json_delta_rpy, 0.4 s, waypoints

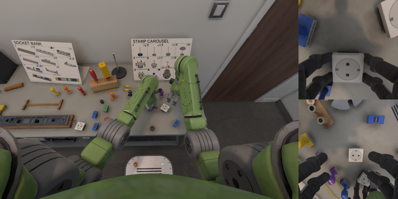R 470 -161 169, 0 0 -100, -84 54 0, 64, tips 18 -40 147, 18 40 146, -18 40 146, -18 -40 146. L 489 -10 29, 0 0 -100, -88 -48 0, 43, tips 19 29 146, 18 -30 146, -18 -30 146, -18 29 146. Base. Camera 99 -2 802, 49 -1 -87, -2 -100 0

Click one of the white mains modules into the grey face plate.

{"right": {"position": {"x": -0.1, "y": 0.0, "z": 0.1}, "rotation": {"roll": -0.1, "pitch": 0.0, "yaw": 0.0}, "index": {"index_x": 0.0, "index_y": 0.4, "index_z": 0.0}, "middle": {"middle_x": 0.0, "middle_y": 0.4, "middle_z": -0.1}, "ring": {"ring_x": 0.0, "ring_y": -0.4, "ring_z": -0.1}}, "left": {"position": {"x": -0.1, "y": 0.3, "z": 64.6}, "grip": 0.23, "thumb": {"thumb_x": 0.0, "thumb_y": -9.7, "thumb_z": -1.9}, "index": {"index_x": 0.0, "index_y": 14.9, "index_z": -4.0}, "middle": {"middle_x": 0.0, "middle_y": 12.8, "middle_z": -2.9}, "ring": {"ring_x": 0.0, "ring_y": -13.8, "ring_z": -2.9}}}
